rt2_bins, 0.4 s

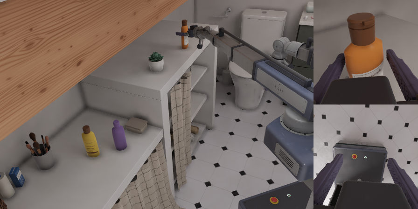R 466 -27 869, 0 0 -100, 0 -100 0, 80. L 985 281 1048, 93 27 -24, 28 -96 0, 74. Camera -620 887 1733, 79 -19 -58, -29 -95 -8

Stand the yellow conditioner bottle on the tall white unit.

0 128 128 128 128 128 128 0 116 124 128 128 128 128 19
